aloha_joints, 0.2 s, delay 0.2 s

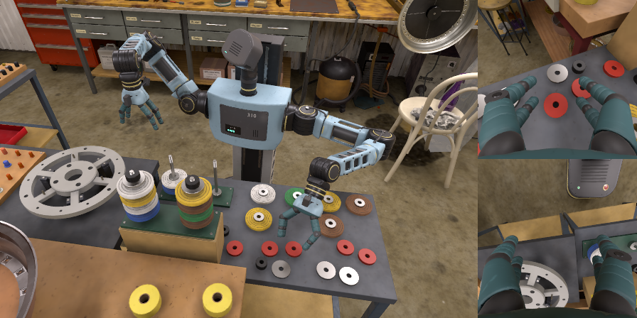R joints 13 137 15 108 -36 99 114, 329 -314 985, 0 0 -100, 0 100 0, 112, tips 19 -66 131, 19 66 131, -19 66 131, -19 -66 131. L joints 89 80 -78 120 -108 55 -59, 557 284 846, 74 -20 -64, -27 -96 0, 61, tips 19 39 131, 19 -38 131, -19 -39 131, -19 39 131. Torso joints 440. Base. Camera 1088 274 1610, -71 -21 -67, -29 96 1
[1.554, 1.391, -1.358, 2.088, -1.884, 0.956, -1.037, 0.55, 0.019, 0.039, 0.131, 0.019, -0.038, 0.131, -0.019, -0.039, 0.131, -0.019, 0.039, 0.131, 0.233, 2.385, 0.269, 1.885, -0.630, 1.733, 1.984, 1.00, 0.019, -0.066, 0.131, 0.019, 0.066, 0.131, -0.019, 0.066, 0.131, -0.019, -0.066, 0.131, 0.440, 0.000, 0.000, 0.000]

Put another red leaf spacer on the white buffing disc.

[1.542, 1.396, -1.365, 2.086, -1.895, 0.939, -1.038, 0.55, 0.019, 0.039, 0.131, 0.019, -0.039, 0.131, -0.019, -0.039, 0.131, -0.019, 0.039, 0.132, 0.233, 2.386, 0.270, 1.885, -0.630, 1.733, 1.984, 1.00, 0.019, -0.066, 0.131, 0.019, 0.066, 0.131, -0.019, 0.066, 0.131, -0.019, -0.066, 0.131, 0.440, 0.000, 0.000, 0.000]
